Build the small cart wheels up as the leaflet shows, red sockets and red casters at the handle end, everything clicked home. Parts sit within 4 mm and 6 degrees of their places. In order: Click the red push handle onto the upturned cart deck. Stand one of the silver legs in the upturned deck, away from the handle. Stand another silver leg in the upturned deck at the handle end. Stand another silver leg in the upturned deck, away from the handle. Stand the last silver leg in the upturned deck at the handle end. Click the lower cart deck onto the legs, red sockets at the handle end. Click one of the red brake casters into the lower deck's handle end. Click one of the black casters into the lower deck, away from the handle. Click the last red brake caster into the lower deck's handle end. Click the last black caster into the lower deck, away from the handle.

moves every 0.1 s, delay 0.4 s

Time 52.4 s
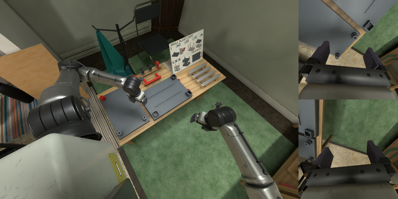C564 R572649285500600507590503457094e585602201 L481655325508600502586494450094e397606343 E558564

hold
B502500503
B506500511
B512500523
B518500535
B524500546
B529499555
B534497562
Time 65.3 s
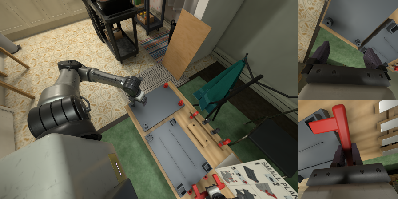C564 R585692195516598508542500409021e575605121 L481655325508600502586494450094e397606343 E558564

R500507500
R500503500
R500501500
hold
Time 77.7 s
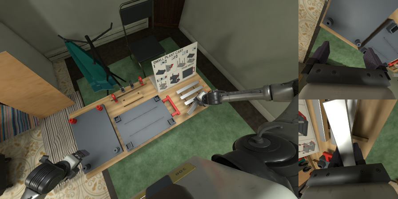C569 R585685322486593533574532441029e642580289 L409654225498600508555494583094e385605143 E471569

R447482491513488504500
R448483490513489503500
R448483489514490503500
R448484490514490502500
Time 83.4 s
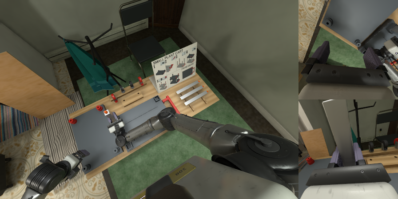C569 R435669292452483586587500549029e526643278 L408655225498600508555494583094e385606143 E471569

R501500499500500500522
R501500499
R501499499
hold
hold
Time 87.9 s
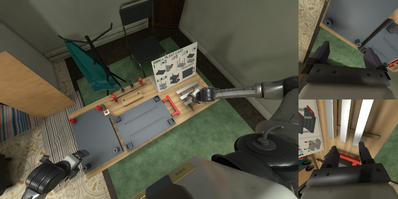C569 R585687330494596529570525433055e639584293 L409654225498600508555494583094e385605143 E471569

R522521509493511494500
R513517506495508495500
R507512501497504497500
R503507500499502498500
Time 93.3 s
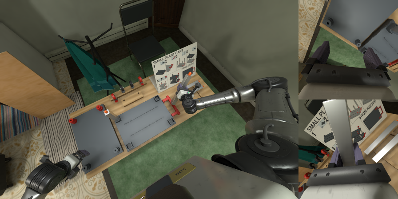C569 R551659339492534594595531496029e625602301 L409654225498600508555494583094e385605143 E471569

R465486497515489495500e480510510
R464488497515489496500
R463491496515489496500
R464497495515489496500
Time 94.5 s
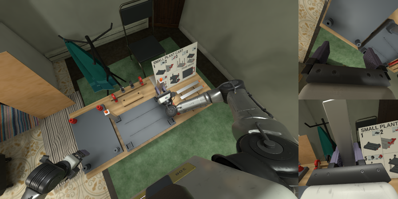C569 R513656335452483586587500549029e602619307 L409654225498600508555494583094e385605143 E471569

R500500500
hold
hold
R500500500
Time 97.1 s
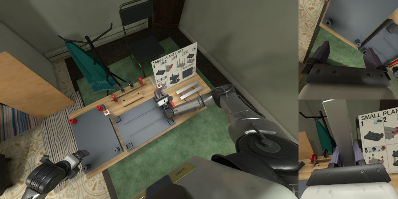C569 R512669335452483586587500548030e597625304 L409655225498600508555494583094e385605143 E471569

hold
R499500499
R500500499500500500522
hold
R500499500
hold
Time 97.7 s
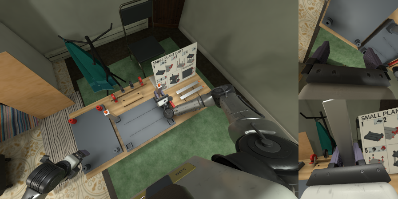C569 R512669335452482586587500549030e597626304 L409655225498600508555494583094e385606143 E471569

hold
R500500500
R501500498
R505496490
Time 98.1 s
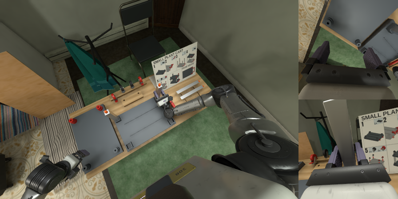C569 R512669335452482586587500549046e597625304 L408654225498600508555494583094e385605143 E471569

R510492481
R515490473
R518489470499501500503
R520490472494503501500e517494494
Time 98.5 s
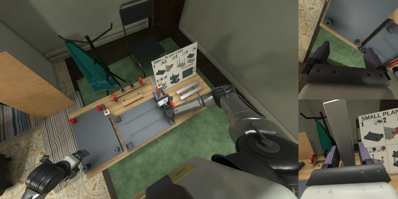C569 R513668335452482586587500549052e598625304 L408654225498600508555494583094e385605143 E471569

R521492479489506503500
R524496488486507504500
R528500494484508505500
R531503501484509505500
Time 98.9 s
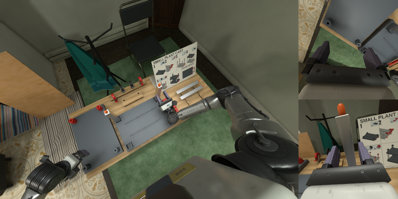C569 R519664323453484587588501548052e606623301 L408654225498600508555494583094e385605143 E471569

R530504505484508505500
R529506509484508505500
R529507511484508504500
R528507512484509504500
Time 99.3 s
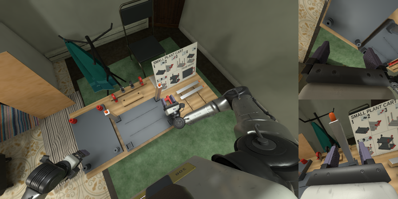C569 R530663318463501593592516536055e614619298 L409655225498600508555494583094e385605143 E471569

R527507512484509504500
R526508513484508505500e514477502
R527509513484508505500
R526509514483508504500
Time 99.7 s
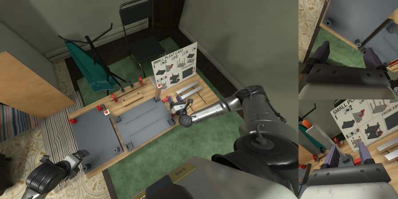C569 R543665322474522594594529519055e623611297 L408655225498600508555494583094e385605143 E471569

R526509514483508504500
R525509514484509504500
R525509514484509504500
R524509514483508505500
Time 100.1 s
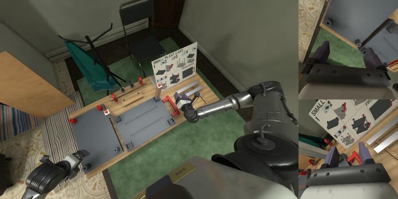C569 R554669328483542589593538499055e629602297 L409655225498600508555494583094e385605143 E471569

R525509514484508505500
R525510513484508504500
R524510513484508504500
R523510514483508504500
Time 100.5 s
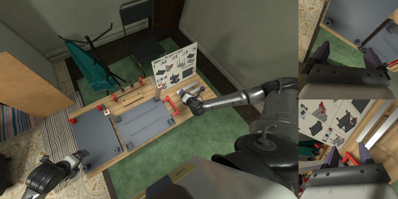C569 R565673334491562578589541478055e634592296 L408655225498600508555494583094e385605143 E471569

R523511514483508504500
R523511513484508504500
R523512512484508504500
R522513512483509505500
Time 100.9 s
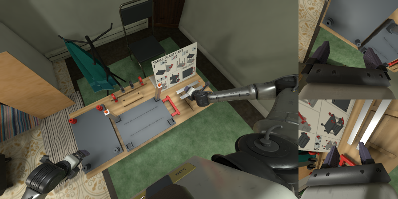C569 R576677339494578562582539458055e637586295 L408655225498600508555494583094e385605143 E471569

R521513513483509505500
R521514512484508504500
R520515511484508504500
R519518510483509504500
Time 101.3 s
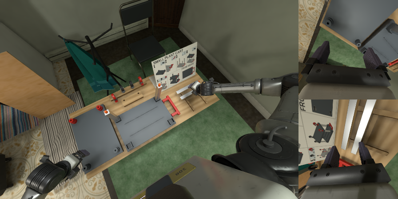C569 R586682345495591542574531440055e637583295 L409655225498600508555494583094e385605143 E471569

R516520509483509505500
R512522506484508505500
R509523504485507504500
R504520501488506503500
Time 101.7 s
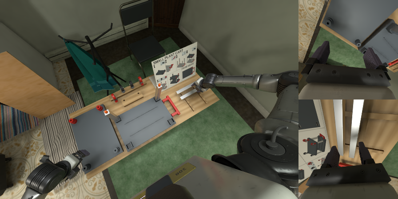C569 R594689351493598520563520425055e634586298 L409655225498600508555494583094e385605143 E471569

R500515500491505503500
R499509499494503502500e490508506
R500505499
hold
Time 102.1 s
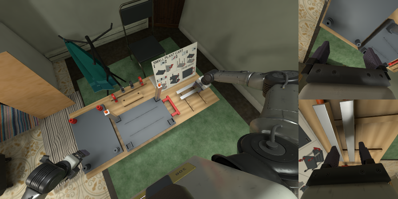C569 R600698353487599498553505416055e627595302 L409655225498600508555494583094e385605143 E471569

hold
hold
hold
R498507499
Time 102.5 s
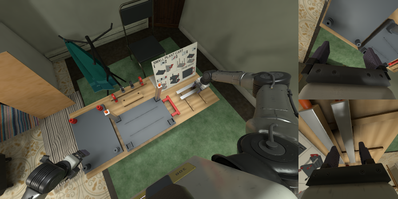C569 R599702353485598491550500414055e625597304 L408655225498600508555494583094e386606143 E471569

R497514499500501500500
R496519498
R497521498500501499500
R497520497
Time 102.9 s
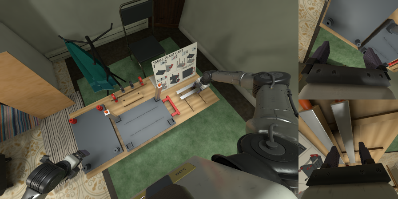C569 R599703353485598492550500414055e624598304 L409655225498600508555494583094e385606143 E471569

R497518498500501500500
R498513499
R498508499500500500460
R500504500500500500460
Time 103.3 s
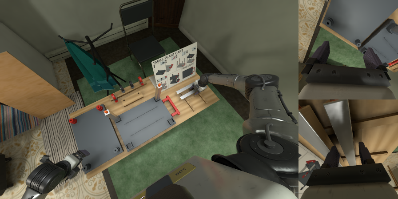C569 R598711352485599491549500413055e620604304 L409655225498600508555494583094e386606143 E471569

R500503500500500500460
hold
R499500500500500500460
R500500500500500500460
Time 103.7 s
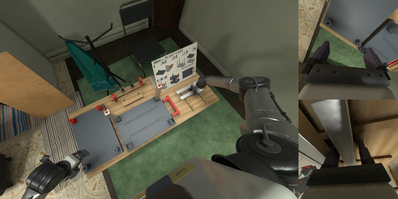C569 R597715352485598491549500413055e618607304 L408655225498600508555494583094e386606143 E471569

R500500500500500500466
R500500500
hold
hold
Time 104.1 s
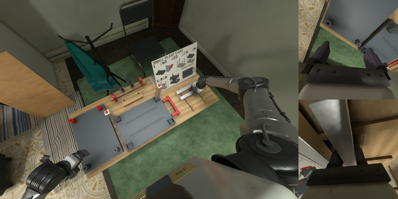C569 R597715352485598491549500413030e617608304 L408655225498600508555494583094e386606143 E471569

R500492500
R500483500
R501475501501499500500
R499471500502497501500
R494466497506493504500
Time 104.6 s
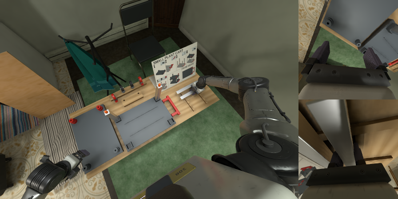C569 R597715351485598491549500413029e618607304 L408655225498600508555494583094e386606143 E471569

R488463492510489506500
R484463488511487507500
R479466486511486507500
R476469484511486507500
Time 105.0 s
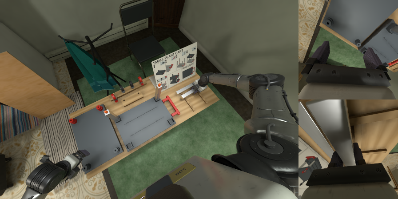C569 R596702351483598495553505415029e626597302 L408655225498600508555494583094e386606143 E471569

R475470482512487507500
R474472481512487507500
R473474480511486508500
R471476479511486508500
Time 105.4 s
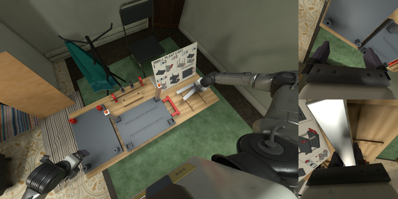C569 R587688345474596508567524430029e636585297 L408655225498600508555494583094e386605143 E471569

R471477478512486507500
R470478478512487507500
R470479478511487507500
R469480477511486507500
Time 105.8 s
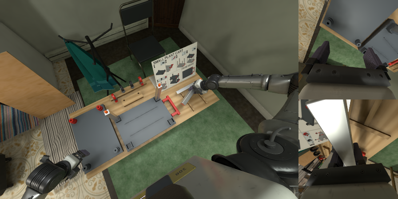C569 R576676337461590518576542451029e641578292 L408655225498600508555494583094e386606143 E471569

R469481476512486507500
R469482475512487507500
R468483475511486507500
R468484475512486507500
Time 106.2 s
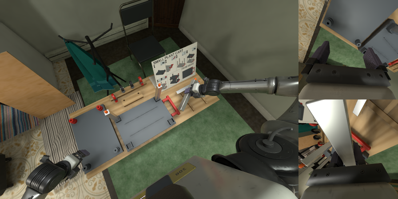C569 R563667327448582524579556475029e642575290 L408655225498600508555494583094e386606143 E471569

R468485475512486507500
R468485474512486506500
R467486474512487506500
R467487475512487507500e491516508
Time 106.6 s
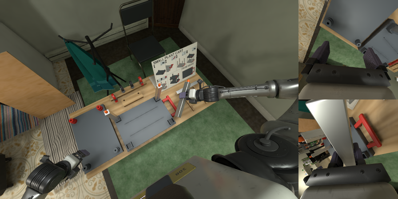C569 R549660316436572526575566502029e642577290 L408655225498600508555494583094e386606143 E471569

R467488474511486507500
R467488474512486507500
R468490472512486507500
R468490472512486507500
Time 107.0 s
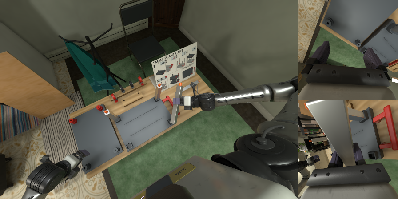C569 R535654305424561524566570528029e640583292 L409655225498600508555494583094e386606143 E471569

R467490473511486507500
R467492473511487507500
R467493472512487507500
R467493471512486506500
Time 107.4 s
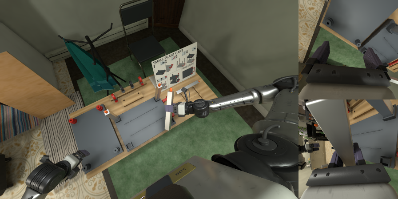C569 R521649294415549517550569553029e634592296 L409655225498600508555494583094e385605143 E471569

R468494472511486506500
R468495473511486507500
R467496472512486507500
R468497471512487506500
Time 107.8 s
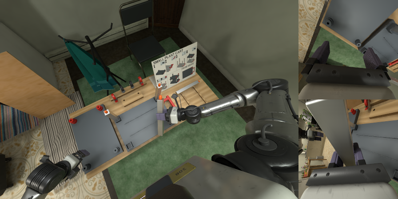C569 R507646282408538506531562572029e625604300 L409655225498600508555494583094e385605143 E471569

R468497471511487506500
R468498471511486507500
R468500472512486507500
R468501472512486507500
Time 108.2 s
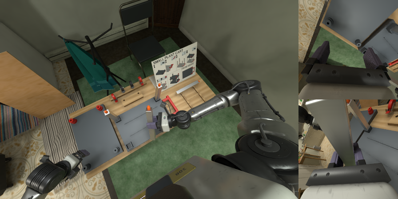C569 R493644270405529493509550586029e610615305 L409655225498600508555494583094e385606143 E471569

R468503471511486506500
R469505472511487506500
R470508472512487506500
R471512473512486507500
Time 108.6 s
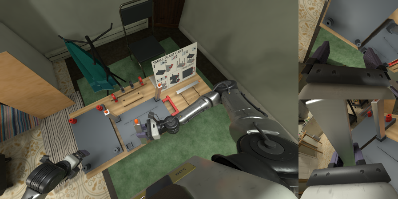C569 R479644257405522478486533593029e592622309 L409655225498600508555494583094e385606143 E471569

R473517475511487506500
R480524481510488506500
R488528488509490505500
R496523495506494502500
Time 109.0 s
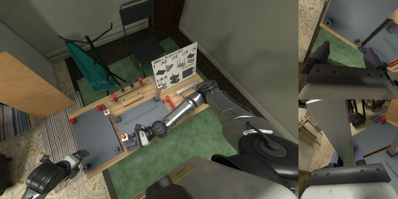C569 R466648245409518463465515593029e572627311 L409655225498600508555494583094e385606143 E471569

R500514499
R500507501500500500500
R500504501
hold
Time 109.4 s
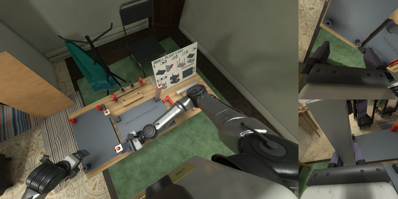C569 R460658239414517452452500588029e565632306 L409655225498600508555494583094e385605143 E471569

R500500500
hold
hold
hold
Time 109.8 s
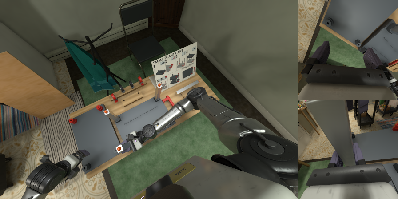C569 R460660239414517452452500588029e566634304 L409655225498600508555494583094e385605143 E471569

R500502500500499500500
R500505500
R500507500
R500507500
R500507500
R500507500
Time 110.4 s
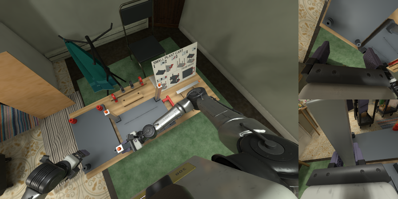C569 R460661239414517452451500587029e567634304 L408655225498600508555494583094e385605143 E471569

R500507500
R500507500
R500507500
R500507500
